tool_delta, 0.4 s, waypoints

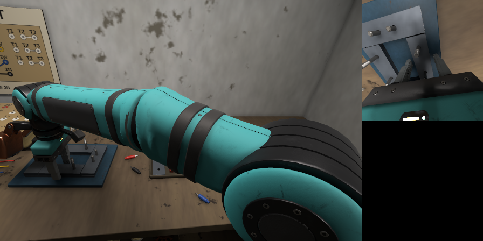R -335 429 432, 0 100 1, 6 1 -100, 56. Camera 465, 3 48 87, 100 -7 0

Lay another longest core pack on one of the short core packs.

R501499480500500500500
